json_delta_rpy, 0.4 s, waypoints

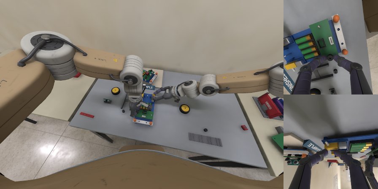R 460 -86 855, 34 64 -69, -88 47 0, 14, tips 0 -15 146, 0 15 147. L 337 27 863, 0 0 -100, -89 46 -1, 16, tips 0 15 146, 0 -17 147. Base. Head 0 54. Camera 93 -2 1376, 58 0 -81, 0 -100 0

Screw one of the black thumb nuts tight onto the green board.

{"right": {"position": {"x": -1.5, "y": -1.0, "z": -5.3}, "rotation": {"roll": -0.7, "pitch": 0.3, "yaw": -0.1}, "thumb": {"thumb_x": 0.0, "thumb_y": 2.7, "thumb_z": -0.6}, "index": {"index_x": 0.0, "index_y": 2.0, "index_z": 1.3}}, "left": {"position": {"x": 0.6, "y": 0.3, "z": -1.1}, "rotation": {"roll": 0.1, "pitch": 0.1, "yaw": -31.4}, "grip": 0.00, "thumb": {"thumb_x": 0.0, "thumb_y": -14.4, "thumb_z": -6.8}, "index": {"index_x": 0.0, "index_y": 23.0, "index_z": -10.5}}, "base": {"forward": -0.1, "left": -0.1, "turn_left": 0.0}, "head": {"pan": 0.1, "tilt": 0.0}}
